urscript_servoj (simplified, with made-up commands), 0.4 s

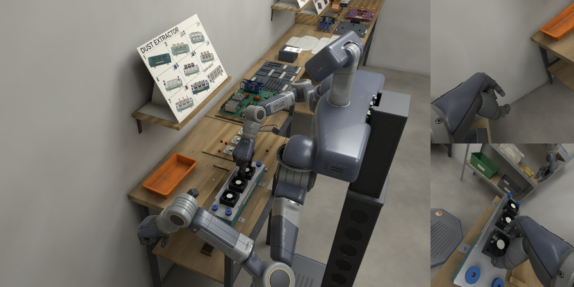R joints 53 72 -100 115 90 -56 -33, 338 -55 71, -2 2 -100, 0 100 2, 37, tips 15 9 124, 15 78 125, 6 45 62, -10 43 56, -22 42 51. L joints 93 59 -61 101 65 -84 -7, 418 465 153, -1 0 -100, -100 1 1, 11, tips 15 -29 125, 15 -65 126, 7 -44 74, -10 -40 66, -21 -39 60. Torso joints 552. Base. Camera -69 1030 1064, 36 -72 -59, -90 -45 -1
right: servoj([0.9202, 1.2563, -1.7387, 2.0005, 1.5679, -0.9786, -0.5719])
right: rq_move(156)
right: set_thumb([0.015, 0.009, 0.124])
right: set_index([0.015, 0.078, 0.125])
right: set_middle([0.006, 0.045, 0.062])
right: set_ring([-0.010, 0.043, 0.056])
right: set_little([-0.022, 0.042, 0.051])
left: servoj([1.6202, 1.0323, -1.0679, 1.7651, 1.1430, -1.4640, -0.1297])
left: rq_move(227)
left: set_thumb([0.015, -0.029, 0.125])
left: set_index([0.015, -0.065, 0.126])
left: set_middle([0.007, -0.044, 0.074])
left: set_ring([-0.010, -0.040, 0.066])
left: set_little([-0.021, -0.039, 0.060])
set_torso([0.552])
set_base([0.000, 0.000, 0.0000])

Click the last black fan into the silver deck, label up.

right: servoj([0.9162, 1.2679, -1.7224, 2.0065, 1.5779, -0.9905, -0.5607])
right: rq_move(191)
right: set_ring([-0.011, 0.043, 0.056])
right: set_little([-0.022, 0.041, 0.050])
left: servoj([1.6213, 1.0317, -1.0680, 1.7661, 1.1432, -1.4641, -0.1300])
left: rq_move(228)
left: set_thumb([0.016, -0.029, 0.124])
set_base([0.000, 0.000, 0.0003])
